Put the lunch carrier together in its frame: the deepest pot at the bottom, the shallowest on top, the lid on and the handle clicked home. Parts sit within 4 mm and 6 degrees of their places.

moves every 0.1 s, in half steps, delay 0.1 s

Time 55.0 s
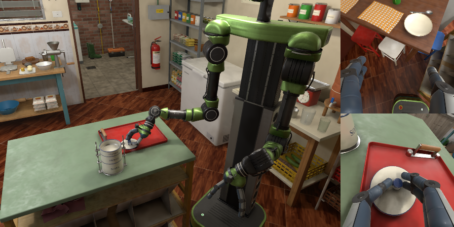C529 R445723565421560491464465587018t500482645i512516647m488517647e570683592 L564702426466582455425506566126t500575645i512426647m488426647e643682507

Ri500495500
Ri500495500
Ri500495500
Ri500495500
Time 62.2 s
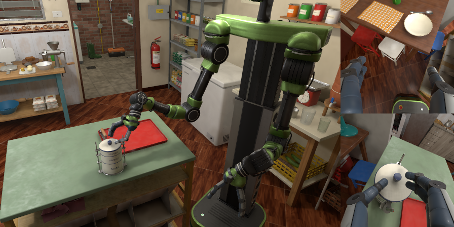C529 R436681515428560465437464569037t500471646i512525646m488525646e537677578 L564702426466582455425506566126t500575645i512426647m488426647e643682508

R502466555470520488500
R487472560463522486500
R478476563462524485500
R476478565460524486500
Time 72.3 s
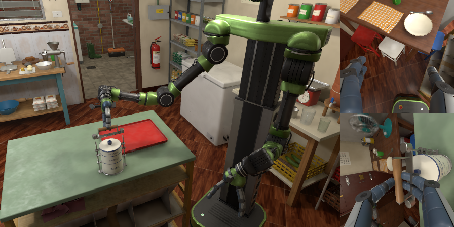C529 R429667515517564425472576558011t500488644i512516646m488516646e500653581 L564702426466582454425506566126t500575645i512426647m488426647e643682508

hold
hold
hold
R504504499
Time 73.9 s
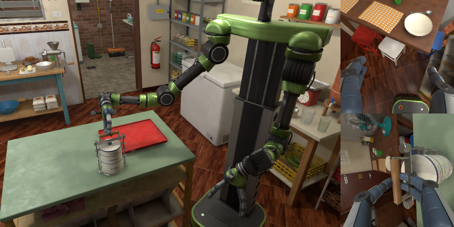C529 R429675514517562424471577557011t500484645i512511645m488511645e500653581 L565702426466582454425506566126t500575645i512426647m488426647e643682508

hold
hold
R504518499
R504506499
R506496497
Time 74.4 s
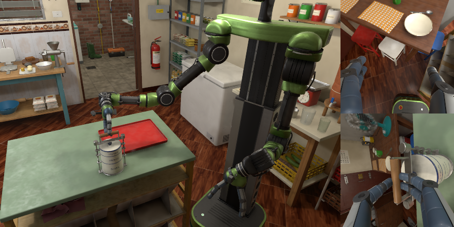C529 R429675514517562424471577557011t500484644i512512645m488511645e499653581 L564702426466582455425506566126t500575645i512426647m488426647e643682507

R506486497
R506486497
Rt500534480i500476488m500474486
Ri500474487m500472485
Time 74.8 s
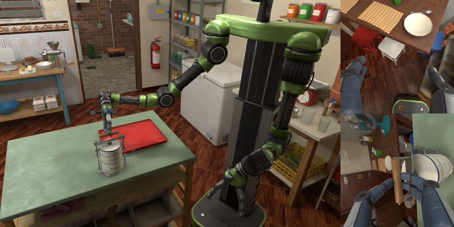C529 R429674514517564425472576558010t500487644i512515645m488515646e500654581 L564702426466582454425506566126t500575645i512426647m488426647e643682507

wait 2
Rt500517492i500486494m500484493
R504494501t500499500i500499500m500499500
R504496501t500498500i500501500m500501500
R504500501t500497500i500502500m500502500
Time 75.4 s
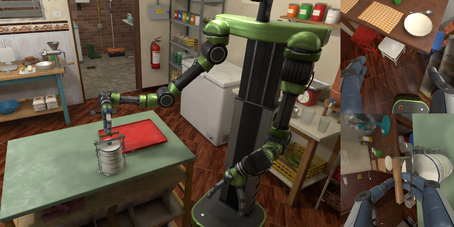C529 R429674513517564425472576558012t500487644i512516646m488516647e501654581 L564702426466582454425506566126t500575645i512426647m488426647e643682508

Rt500497500i500502499m500502499
R503502500t500492500i500507499m500507499
R502498507t500490501i500509500m500508499
R500488517i500506501m500506500
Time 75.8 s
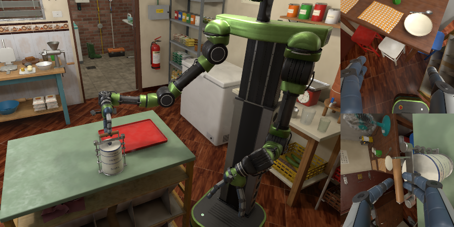C529 R429674513517564425472576558021t500482644i512520646m488520646e500654580 L564702426466582454425506566126t500575645i512426647m488426647e643682508

R495472534t500495501
R494456550
R488444564
R487436574t500499500
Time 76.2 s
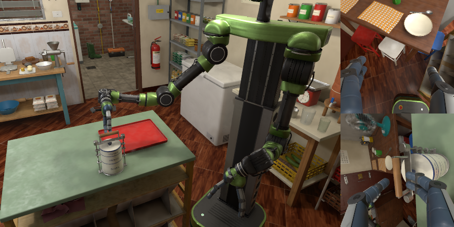C529 R428671518517564425472576558035t500474645i512526646m488526646e500653582 L564702426466582454425506566126t500575645i512426647m488426647e643682508

R486430581
R486428584
R487436574
R492450557
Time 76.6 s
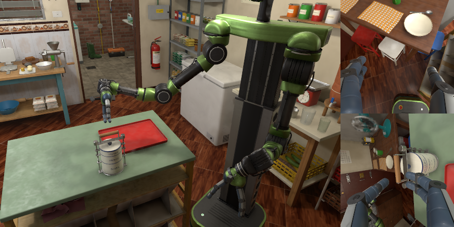C529 R426660530517563425472576558036t500473645i512526646m488526646e497651588 L564702426466582454425506566126t500575645i512426647m488426647e643682508

R495470534
hold
hold
R504496501
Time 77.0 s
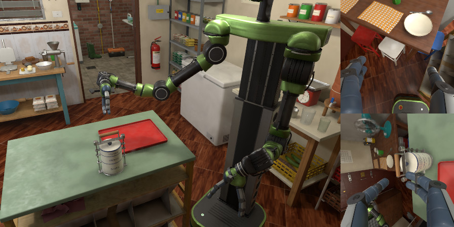C529 R424654538517564425472576558036t500473645i512526646m488526646e495648591 L564702426466582454425506566126t500575645i512426647m488426647e643682508

hold
hold
hold
hold
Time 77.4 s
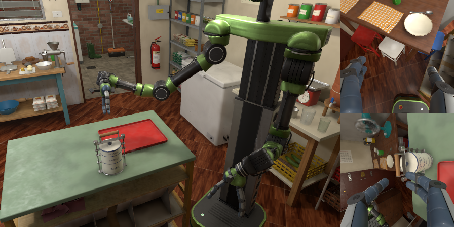C529 R424654538517564425472576558036t500473645i512526646m488526646e495648591 L564702426466582454425506566126t500575645i512426647m488426647e643682508

hold
hold
hold
